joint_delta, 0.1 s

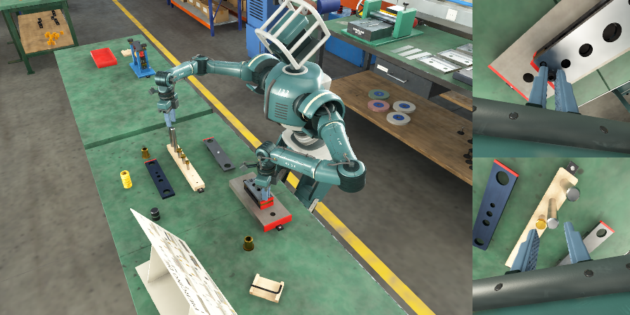R joints 89 51 -77 92 -90 102 86, 495 -276 192, 0 0 -100, -70 -71 0, 36. L joints 77 71 -87 135 81 -87 -166, 314 255 84, 0 0 -100, -77 -63 0, 12. Torso joints 383. Base. Camera 860 1150 1067, -34 -72 -61, -89 46 -4

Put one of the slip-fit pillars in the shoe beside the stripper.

L500500500500500500500515 B500500500
